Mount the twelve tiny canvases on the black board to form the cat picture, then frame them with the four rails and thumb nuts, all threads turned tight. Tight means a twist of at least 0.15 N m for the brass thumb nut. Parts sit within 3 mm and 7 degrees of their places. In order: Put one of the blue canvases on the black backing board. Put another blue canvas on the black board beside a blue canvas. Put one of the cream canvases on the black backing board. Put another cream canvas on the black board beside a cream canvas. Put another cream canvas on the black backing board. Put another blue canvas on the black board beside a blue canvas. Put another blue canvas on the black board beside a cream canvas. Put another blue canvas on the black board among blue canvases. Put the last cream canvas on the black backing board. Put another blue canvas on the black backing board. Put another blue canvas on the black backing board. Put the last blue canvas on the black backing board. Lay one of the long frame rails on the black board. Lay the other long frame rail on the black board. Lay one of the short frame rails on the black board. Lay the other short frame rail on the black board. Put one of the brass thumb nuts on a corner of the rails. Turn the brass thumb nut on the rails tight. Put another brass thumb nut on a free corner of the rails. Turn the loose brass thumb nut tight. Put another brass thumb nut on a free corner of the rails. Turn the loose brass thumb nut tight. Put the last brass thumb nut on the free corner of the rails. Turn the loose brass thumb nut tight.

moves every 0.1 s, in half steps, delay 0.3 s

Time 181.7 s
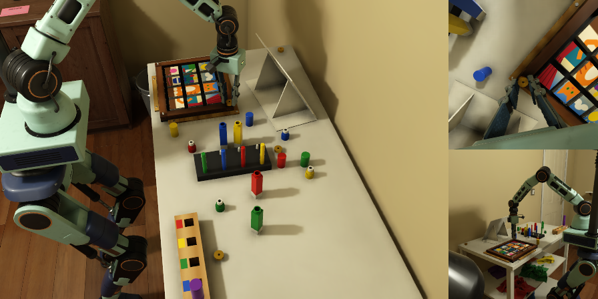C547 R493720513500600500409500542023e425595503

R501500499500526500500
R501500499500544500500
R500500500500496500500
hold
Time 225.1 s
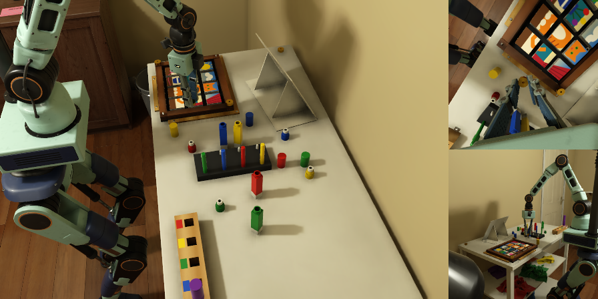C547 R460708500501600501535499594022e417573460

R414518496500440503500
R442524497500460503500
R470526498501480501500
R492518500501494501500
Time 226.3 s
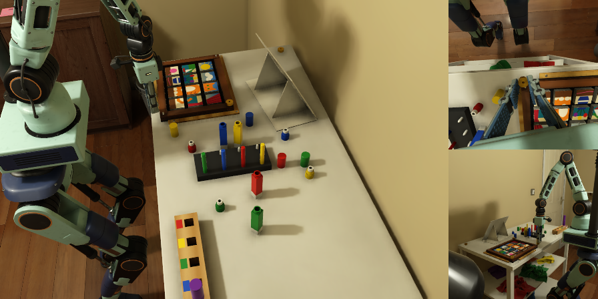C547 R432715500499600500462499592022e410569461

R506506503499496499500
R499506501500476500500
R500506500500454500500e509504497
R501506499500444500500
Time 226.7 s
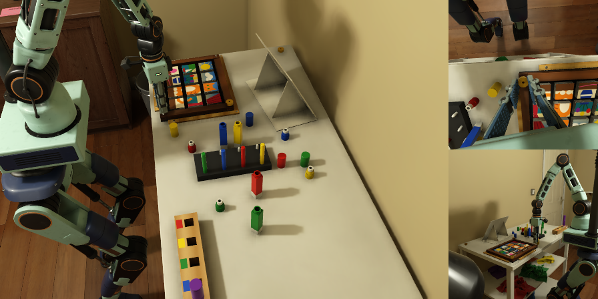C547 R438717502500600500462500592022e416572462

R500508500500444500500
R500510500500444500500
R500510500500446500500e526514478
R500504500500468500500e520512478
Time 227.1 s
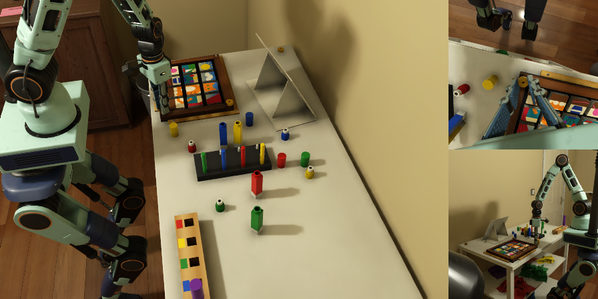C547 R438718503500600499433500574022e418573462

hold
R500500500500498500500
hold
R500502500500506500500
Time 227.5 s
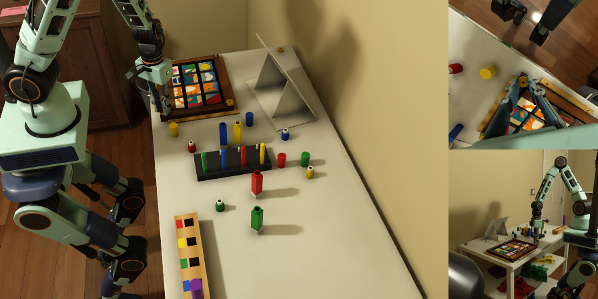C547 R438720503500600499414500551022e422576458

R500502500500546500500
R500504500500590500500
R500506500500612500500
R500506500500616500500
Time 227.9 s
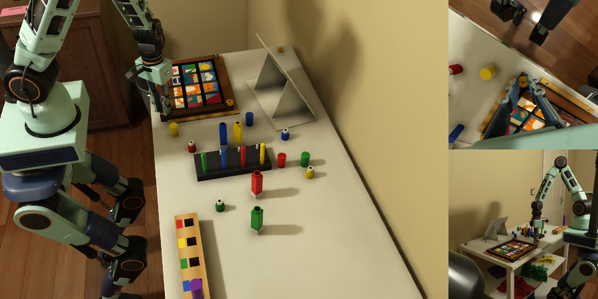C547 R438720503500600500417500556022e422576458

R500506500500618500500
R500506500499616499500
R500506500499618499500
R500506500499616499500
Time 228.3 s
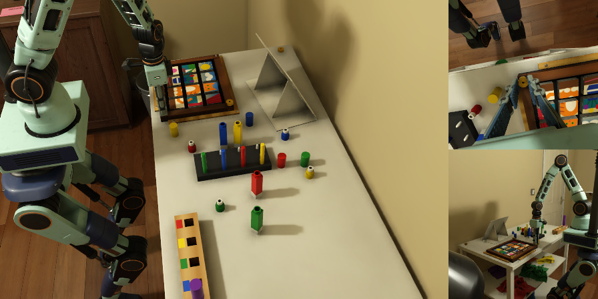C547 R438720503500600500484500599022e418574464

R500506500500616500500
R500506500500616500500
R500506500499618499500
R500506500499616499500
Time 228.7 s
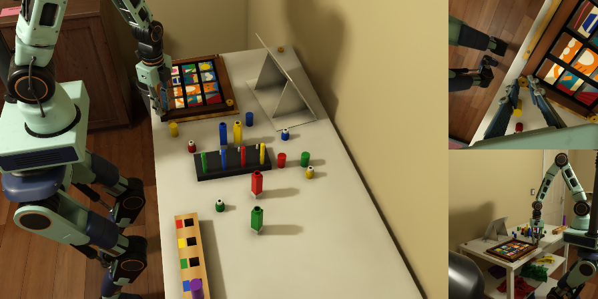C547 R438720502500600500565500576022e414572470

R500506500500616500500e482500536
R500506500500618500500
R500506500500616500500
R500506500500618500500
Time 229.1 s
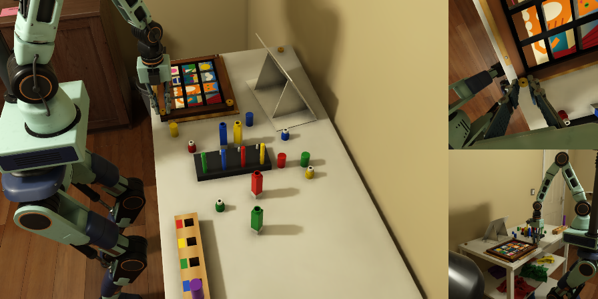C547 R438720502500600500600500500022e410571475

R500506500499616501500
R500506500499616501500
R500506500499616499500
R500506500499616499500
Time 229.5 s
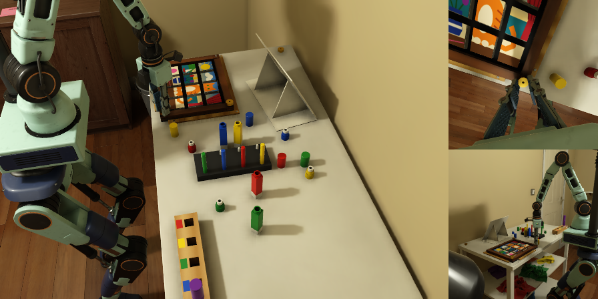C547 R438720502500600501564500423022e405571481

R500506500500616500500
R500506500500616500500
R500506500499616501500
R500506500499616501500
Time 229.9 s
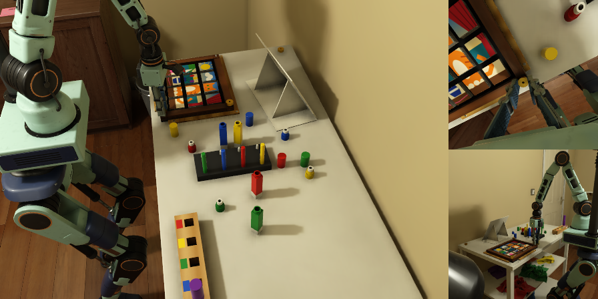C547 R438720502500600501483501401022e401571487

R500506500499616499500
R500506500499616499500
R500506500500616500500
R501506499500616500500
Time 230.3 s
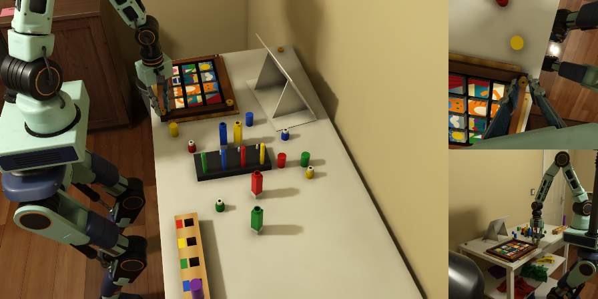C547 R438720502500600501414500449022e397573492

R500506500497618500500e470522547
R501506501497608500500
R501504501500574500500
R500504500500534500510
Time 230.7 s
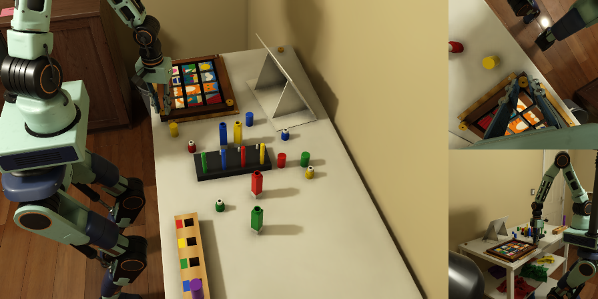C547 R438720502500600501405500532022e392575499

R500504500500510500509
R500504500500490500500
R501502499500448500500
R501500501500404500500
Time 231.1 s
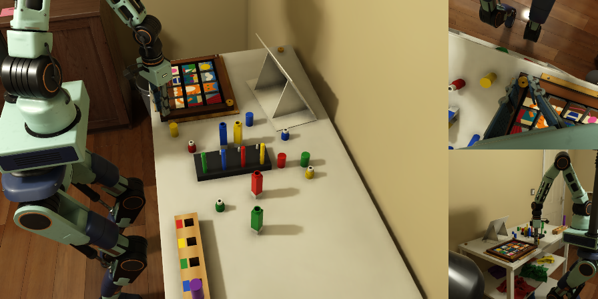C547 R437720502500600500429500570025e388577505

R501498501500386500500
R500498500500384500500
R499500499500384500500
R500500500501384501500
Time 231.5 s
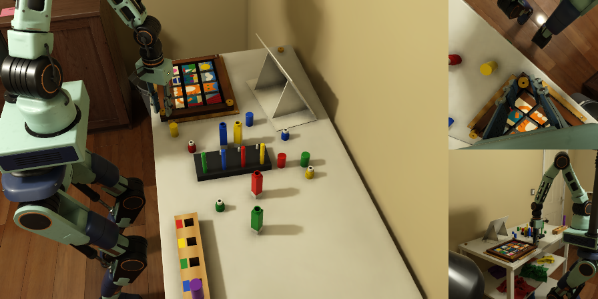C547 R438721503500600500404500528031e391576502

R500500500501382501500
R500500500500382500500
R500500500500384500500
R500500500501384501500
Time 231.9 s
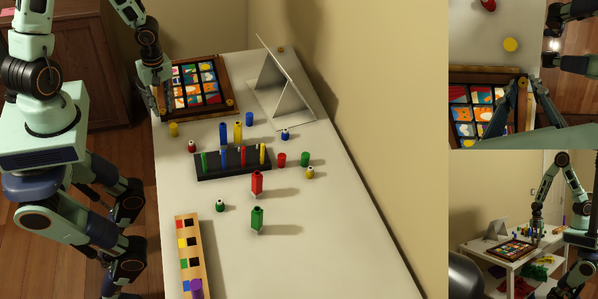C547 R438720503500600500418500443031e396573494

R500500500501384501500
R500500500500384500500e515498481
R500500500500384500500
R500500500500384500500
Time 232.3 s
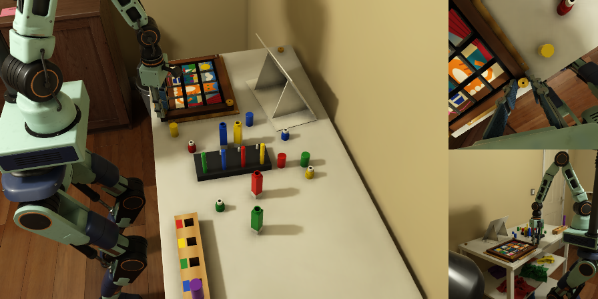C547 R438720502500600500493500400031e401572487

R501500499500382500500
R500500500499384501500
R499500501500384503500
R500500500501384501500
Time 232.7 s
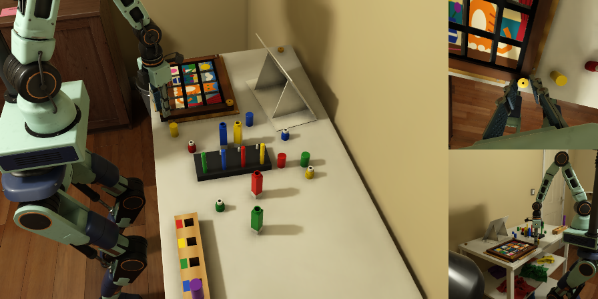C547 R438720502500600500573500432031e405571482

R500500500500384500500
R499500499500384500500
R500500500501382501500
R500500500501382501500
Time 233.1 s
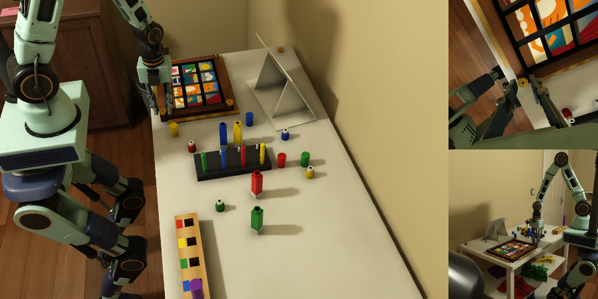C547 R438720502500600500599500513031e410571476

R500500500500384500500
R500500500500384500500
R499500499501384501500e518506475
R500500500501384501500
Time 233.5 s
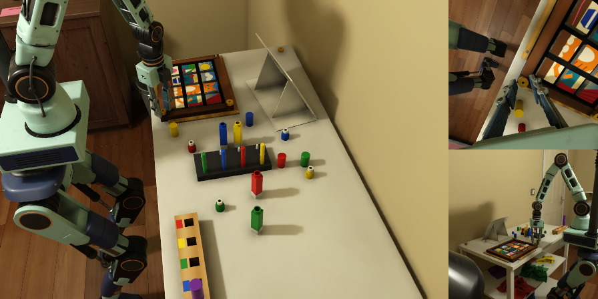C547 R438720503500600500551500586031e414572470

R499500501500384500500
R500502500500384500500
R499502499501384501500
R499500499501390501477e540524446
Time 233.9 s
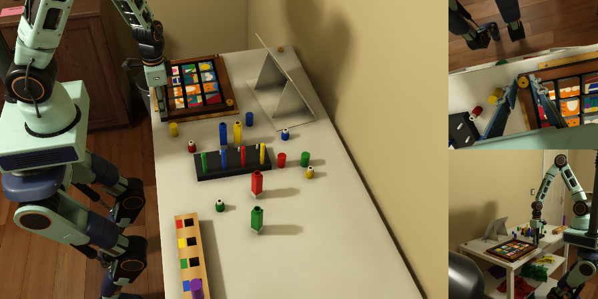C547 R438720503500600500466500594031e418573465

R500500500500426500500e535524450
R503500500500468500500
hold
hold
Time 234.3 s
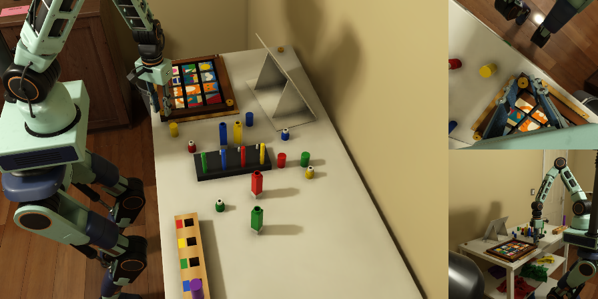C547 R438720502500600500408500538027e425577456

hold
hold
R501500501500548500500
R501502501500598500500
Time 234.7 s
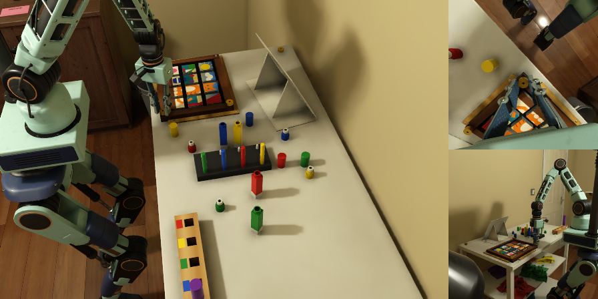C547 R438720502500600499405500531024e427579453

R501502501500616500500
R501502501500618497500
R501502501499618499500
R501502501499618499500
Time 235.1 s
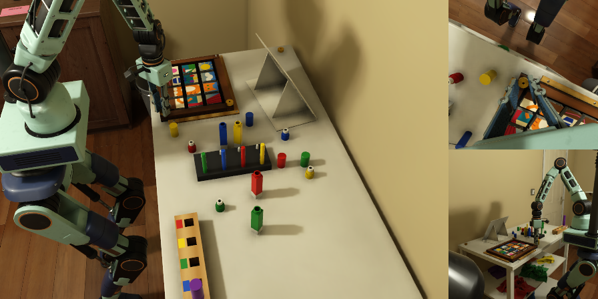C547 R438720502500600500429500570024e425577456

R503502500499618499500
R503502500499618499500
R501502499499618499500
R501502499499620499500
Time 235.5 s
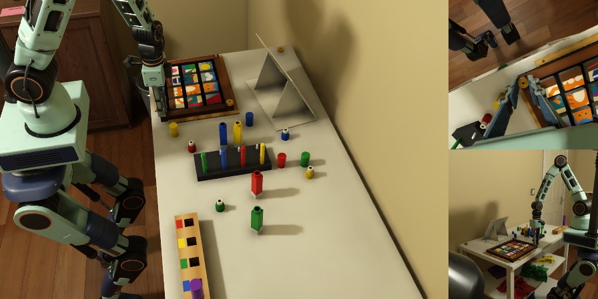C547 R437720503499600500509500600024e420574463

R501502499497618500500
R501502499497616500500
R501502499497618500500
R500502497500616500500
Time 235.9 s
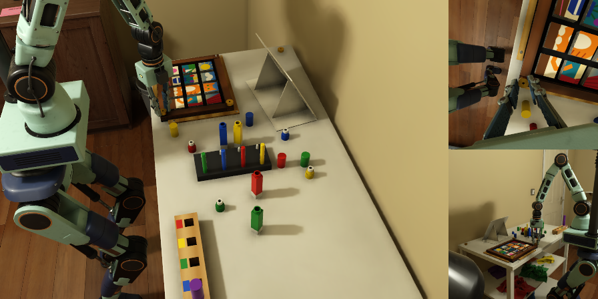C547 R438720503500600501583500556024e415572469

R500502497500616500500
R500502497497616500500
R499502499497616500500
R499502499500618500500
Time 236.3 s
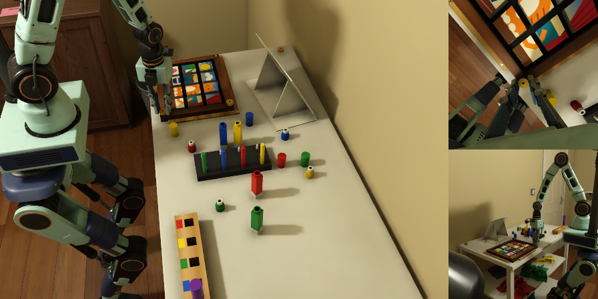C547 R438720503500600501596500471024e411571475

R499502499500616500500
R499502499499616501500
R499502499499616501500
R499502499499614499500
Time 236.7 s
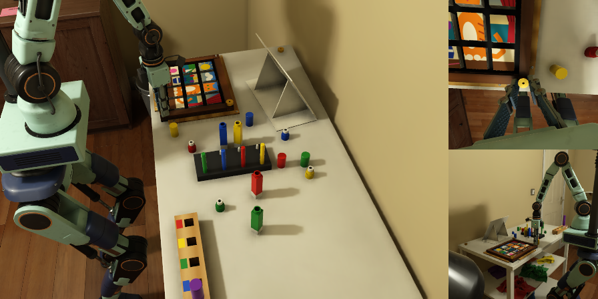C547 R438720503500600501539501408024e407571480

R499502501499616499500
R499502501499618501500
R499502501499614501500
R499502501499616501500
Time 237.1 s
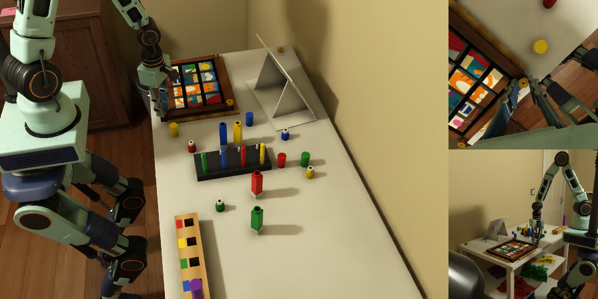C547 R438720502501600501453501412024e402572486

R500502503500614500500
R501502501500614500500
R501502501500616500500
R501500501500610500500
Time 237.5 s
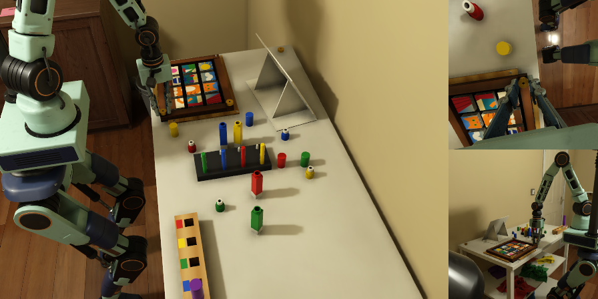C547 R438720502500600500402500481024e398573492

R503500503499572501500
R503500503499532501510
R501500501500506500507
R501500501501486499500
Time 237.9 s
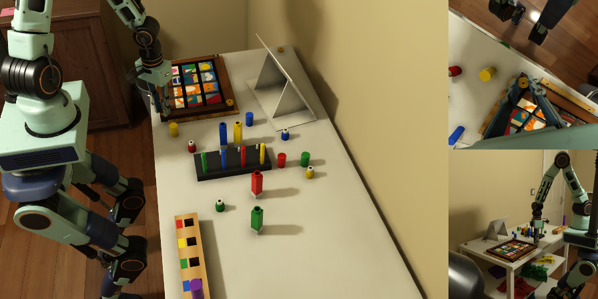C547 R437721502500600500419500558024e393575498

R500500500500444500500
R500500500500404500500
R501500499500386500500
R500500497500382500500
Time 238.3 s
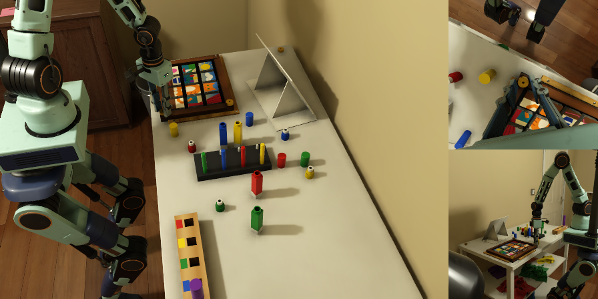C547 R438721503500600500418500557031e392575500

R500500500500382500500
R499500501501382501500
R500500500501382501500
R500500500500382500500
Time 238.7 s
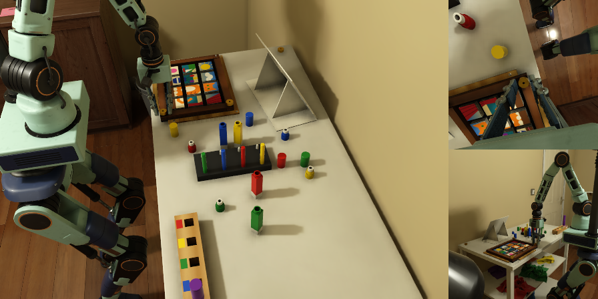C547 R438721502500600500403500476031e397573493

R500500500500382500500
R500498500500384500500
R500498500501386501500
R500500500500384503500
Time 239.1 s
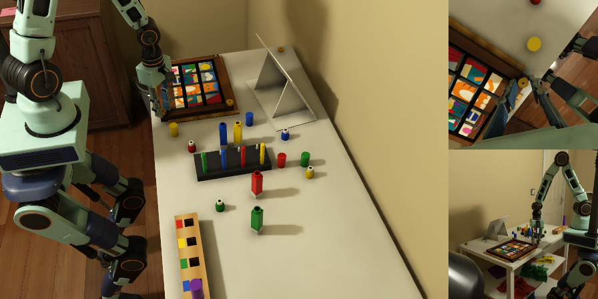C547 R438721503500600500459500409031e402572487

R500502500500384500500
R500500500500384500500
R500500500500382500500
R500500500501384501500
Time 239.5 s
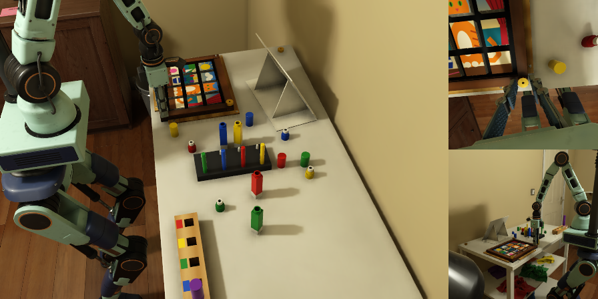C547 R438720503500600500545500411031e406571481

R499500499501384501500e516502479
R500500500500382500500
R499500501500382500500
R500500500500384500500
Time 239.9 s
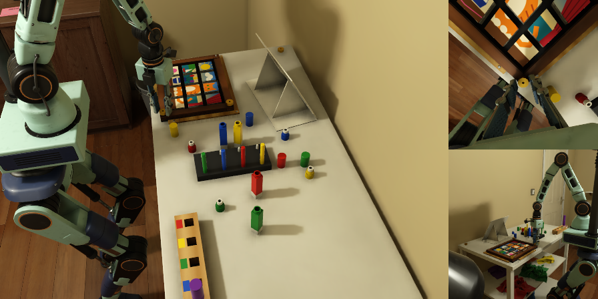C547 R438720502500600500598500478031e410571475

R501500499500384500500
R500500500500386500500
R500500500501384501500
R499500499501384501500
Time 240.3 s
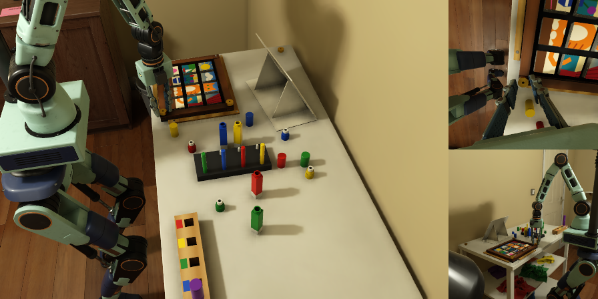C547 R438720502500600500578500563031e414572471

R500500500500382500500
R500500500500384500500
R500500500501386501500
R500500500501384501500
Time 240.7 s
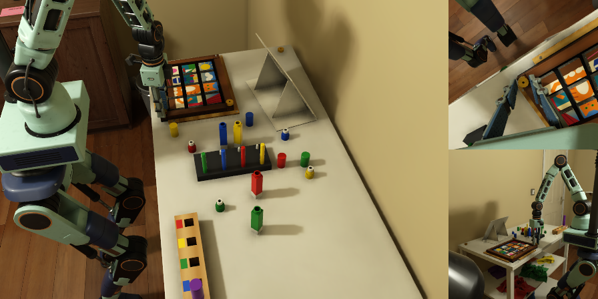C547 R438720502500600500500500600031e419574464

R500500500500382500500
R499502501500390500478e535526456
R499502499500428500500e534528457
R501500499500466500500
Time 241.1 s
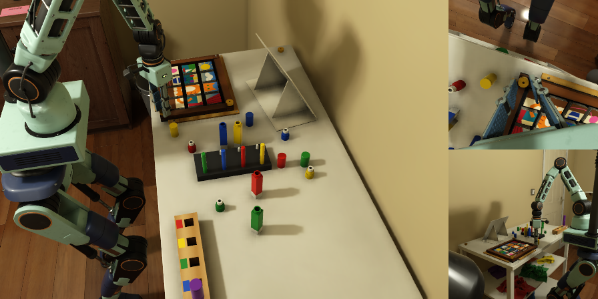C547 R438720503500600500422500563031e424577456

hold
hold
R500500500500550500500
R500500500500598500500
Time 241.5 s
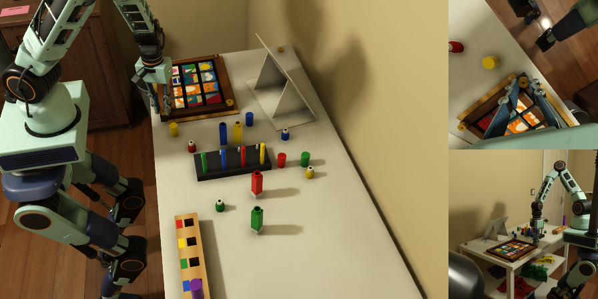C547 R438720502500600500402501522023e430581448

R500500500500616500500
R500500500500616500500
R500500500499616499500
R500500500499616499500
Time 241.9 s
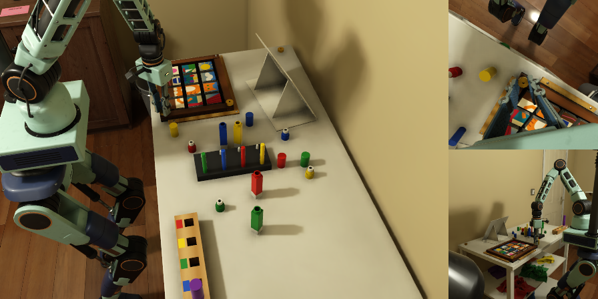C547 R438720502500600500423500564022e428579452

R500500500499616499500
R500500500499616499500
R500500500499614499500
R500500500497616500500
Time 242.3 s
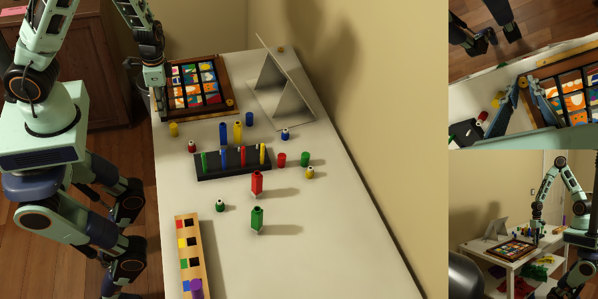C547 R438720503500600500501500600022e422575459

R500500500497616500500
R500500500499616501500
R500500500500616500500
R500500500499616499500
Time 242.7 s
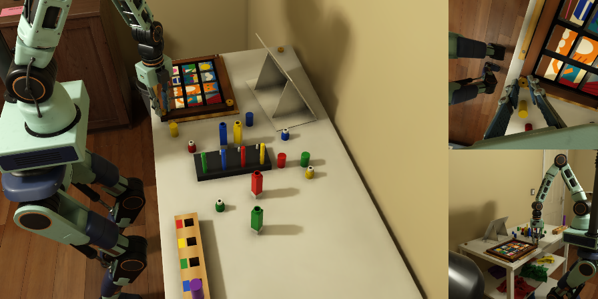C547 R438720503500600500578500563022e417573466

R500500500497614500500
R500500500500616500500
R500500500500616500500
R500500500500614500500
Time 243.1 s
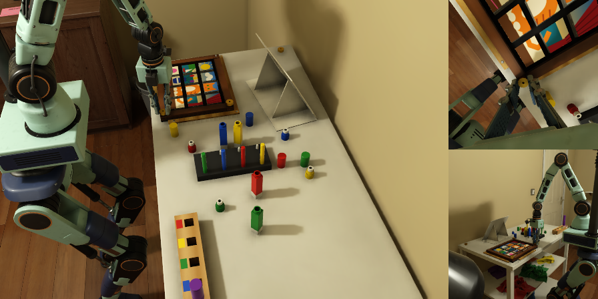C547 R438720503500600500598500479022e413572472

R500500500499614499500
R500500500499616499500
R500500500500616500500
R500500500500616500500
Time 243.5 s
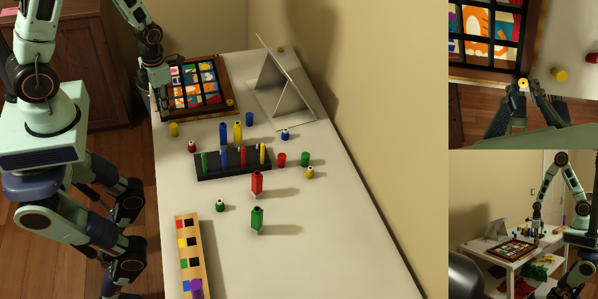C547 R438720503500600501547501412022e409571478

R500500500499616501500
R500500500499616501500
R500500500499614499500
R500500500499616499500
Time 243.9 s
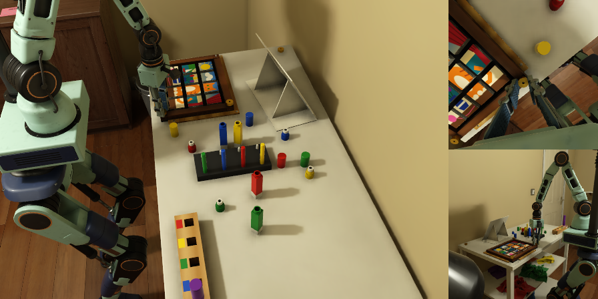C547 R438721502500600501460501408022e404571483

R500500500499616499500
R500500500500616500500
R500500500500616500500
R501500501497608500500
